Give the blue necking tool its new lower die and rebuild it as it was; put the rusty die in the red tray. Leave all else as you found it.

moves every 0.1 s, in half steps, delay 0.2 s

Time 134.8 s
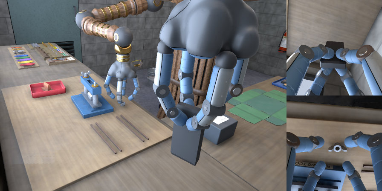C526 R483608471500600500494500400061t500459679i541500679m500541679r459500679e424533556 L525539322500600501599500515017t500518678i517503677m496482678r481496677e520485426

R504524498t500512500i487500500m500487500r512500500 Lt497484491
R502512504t500512500i487500500m500487500r512500500 Lt497484491
R500504504t500512500i487500500m500487500r512500500 Lt497484490
Rt500506500i492500500m501493500r512500500 Lt497484490
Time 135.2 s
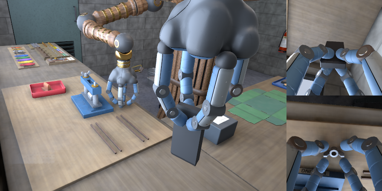C526 R484614469500600500494500400036t500473679i529500679m500528679r471500679e425536555 L525539322500600501599500515017t500518678i517503677m496482678r481496677e520485426

Rt500505499i493500499m500493499r506500499 Lt497484490
R500502504t500502499i497500499m500496498r502500499 Lt497484491
Rt500505497i493500496m500492495r504500496 Lt497484491
R500494504t500507496i490500494m500488494r509500495 Lt497484491
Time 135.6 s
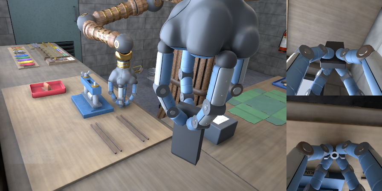C526 R484614469500600499494499400016t500483679i518500680m500519680r482500680e425537555 L525539322500600501599500515016t500518678i517503677m496482678r481496677e520485426

R500480504i491500495m500489495 Lt497484490
R496456500500502500500m500490495r508500496e495474494 Lt497484490
R489436496500504500500e492464493 Lt497484490
R477424488500506500500e492460493 Lt497484491
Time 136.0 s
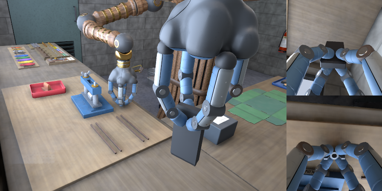C526 R484612469500600500493500400014t500484679i517500679m500518679r483500678e424534555 L525539322500600501599500515017t500518678i517503677m496482678r481496677e520485426

R465420481500506500500e491458495 Lt497484491
R453420475500506500500e494456492 Lt497484491
R447426471502508499500e496458491 Lt497484490
R443430467500508500500 Lt497484490
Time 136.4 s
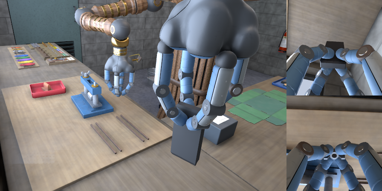C526 R478595465500600500489499401014t500484679i517500679m499517679r483500678e422525554 L525539322500600501599500515017t500518678i517503677m496482678r481496677e520485426

R440434466500508500500 Lt497484490
R440442466500508500500 Lt497484491
R440450466499508503500e504466485 Lt497484491
R455468474499506503500 Lt497484491
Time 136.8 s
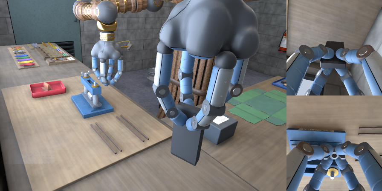C526 R465580457501600500483500401014t500484679i517500679m499517679r483500678e422517552 L525539322500600501599500515016t500518678i517503677m496482678r481496677e520485426

R474488486498504501500 Lt497484490
R489500494 Lt497484490
R496500500 Lt497484490
R499500503 Lt497484491
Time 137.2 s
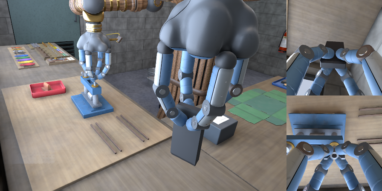C526 R456575452500600500479500402014t500484679i517500679m499517679r483500678e422513551 L525539322500600501599500515017t500518678i517503677m496482678r481496677e520485426

Lt497484491
Lt497484491
Lt497484490
Lt497484490
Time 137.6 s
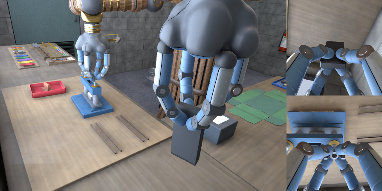C526 R455576452500600500479500402014t500484679i517500679m499517679r483500678e422513551 L525539322500600501599500515017t500518678i517503677m496482678r481496677e520485426

R500506504 Lt497484490
R500518504500502500500 Lt497484491
R502524504 Lt497484491
R502522504 Lt497484491
R500516504 Lt497484490
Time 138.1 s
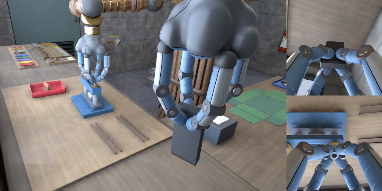C526 R455579452500600500478500402014t500484679i517500679m499517679r483500678e422516551 L525539322500600501599500515017t500518678i517503677m496482678r481496677e520485426

Lt497484490
Lt497484490
Rr506501497 Lt497484491
Ri493500496m500491495 Lt497484491
Rt500503499i497500499m500496499r503500499 Lt497484491
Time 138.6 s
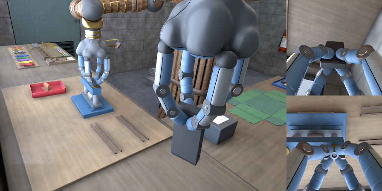C526 R456581452500600500478500402014t500483679i517499679m500517679r483499678e422517551 L525539322500600501599500515017t500518678i517503677m496482678r481496677e520485426

R499498503t500499500i501500500m500501500r499500500 Lt497484490
R497498495t500499500m500501500 Lt497484490
R494498483500498500500t500498500i501500500m500502500r498500500 Lt497484490
R496496478t500499499i502500500m500503500r498500500 Lt497484491
R503496477t500501497i503502499m500504500r496500500e516492473 Lt497484491
R512498474t500499496i509504499m500509500r490500500e517488470 Lt497484491
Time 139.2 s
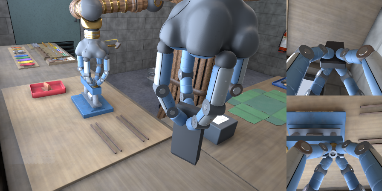C526 R455581450500600501479501402024t500475682i520497680m500519679r481499678e424516549 L525539322500600501599500515016t500518678i517503677m496482678r481496677e520485426

R521498473t500494496i516504499m500514500r485501501e519494469 Lt497484490
R519498469t500491495i518501500m500518500r482501501e523504468 Lt497484490
R511494466t500490494i515500500m500516500r484501500e524502467 Lt497484490
R495496465t500491496m500511500r490500500e524498467 Lt497484491
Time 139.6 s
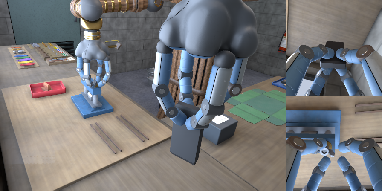C526 R458581444500600501479501402046t500463680i531501678m500529679r470500679e428515543 L525539322500600501599500515017t500518678i517503677m496482678r481496677e520485425

R477498464t500497500e524496467 Lt497484491
R460496479t500501503e513494481 Lt497484491
R448496502t500505503 Lt497484490
R453498528t500505501 Lt497484490
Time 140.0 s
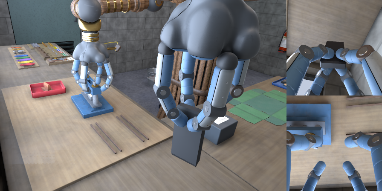C526 R455580436500600501479501402070t500453677i542500678m500542679r458500679e431514538 L525539322500600501599500515017t500518678i517503677m496482678r481496677e520484426

R469500552t500503501 Lt497484490
R498500558 Lt497484491
R526500552 Lt497484491
R548500528t500496501e499504503 Lt497484491
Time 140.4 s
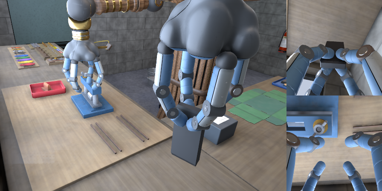C526 R447580442500600500479500402062t500461678i542500678m500543679r458500679e425515546 L525539322500600501599500515016t500518678i517503677m496482678r481496677e520485426

R556498503t500496501e514500478 Lt497484490
R548498476t500496501e527500459 Lt497484490
R528500456e536500448 Lt497484490
R497498451e535498451 Lt497484491
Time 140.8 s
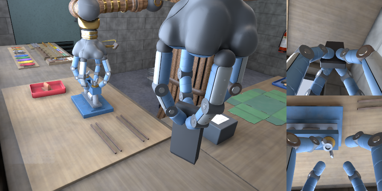C526 R456581445500600500479500402066t500457680i543500678m500543679r458500679e427515544 L525539322500600501599500515017t500518678i517503677m496482678r481496677e520485425

R470498459t500502499e525492464 Lt497484491
R454498481t500504498e509496487 Lt497484491
R445496510t500504498e493500508 Lt497484490
R455498536t500504498 Lt497484490
